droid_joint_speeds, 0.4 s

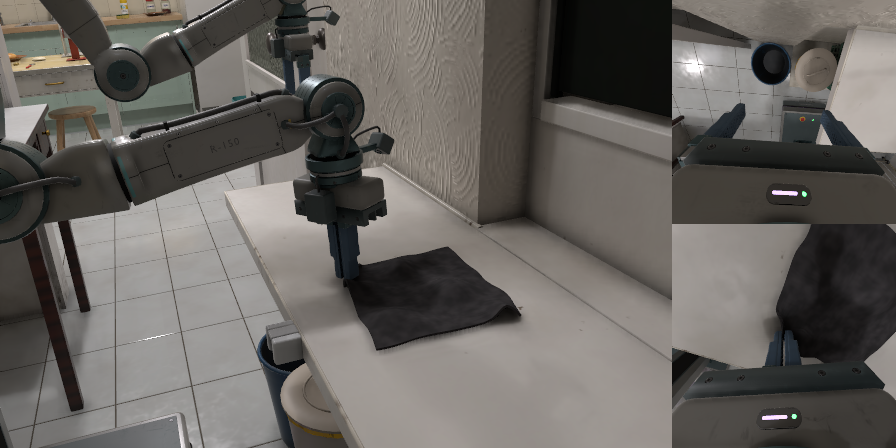R joints 5 12 95 8 -98 -31, 495 -332 831, 4 -6 -100, 52 -85 7, 3. L joints 25 0 89 0 -114 0, 599 240 952, 0 0 -100, 0 -100 0, 110. Torso joints 895. Camera 276 -995 1185, 28 88 -39, 94 -32 -6

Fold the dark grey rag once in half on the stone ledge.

[0.06, 0.19, 0.19, 0.22, -0.27, 0.70, 0.96, 0.00, 0.00, 0.00, 0.00, 0.00, 0.00, 0.00, 0.000]
